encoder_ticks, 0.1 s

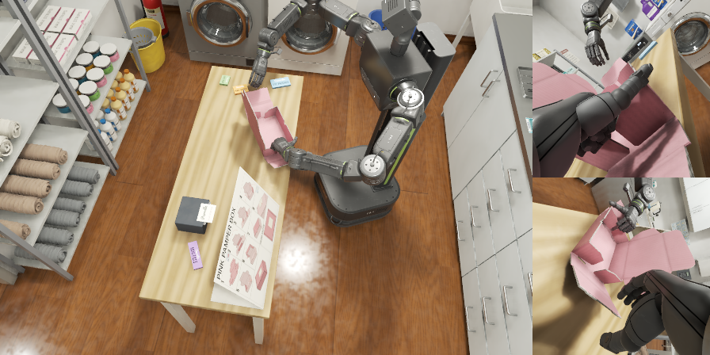R joints 101 62 -108 99 110 -37 -59, 572 -238 123, 42 -5 -91, 22 97 5, 50, tips 13 8 104, 18 70 105, 3 71 105, -10 71 102, -23 73 92. L joints 70 45 -86 85 129 -39 -73, 557 95 29, 16 -33 -93, -13 93 -35, 0, tips 89 -53 52, 14 -38 50, 4 -34 53, -5 -28 51, -18 -32 45. Torso joints 695. Base. Camera 888 1046 1448, -14 -50 -86, -96 27 1
3200,2757,816,3175,3303,1627,1380,50,13,8,104,18,70,105,3,71,105,-10,71,102,-23,73,92,2845,2564,1067,3013,3521,1607,1212,0,89,-53,52,14,-38,50,4,-34,53,-5,-28,51,-18,-32,45,695,0,0,2048

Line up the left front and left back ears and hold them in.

3115,2768,904,3059,3453,1544,1042,50,13,8,104,18,71,105,3,70,105,-10,71,102,-23,72,92,2842,2562,1067,3009,3522,1607,1210,0,89,-53,52,15,-38,51,4,-34,53,-5,-31,42,-17,-31,46,695,0,0,2048
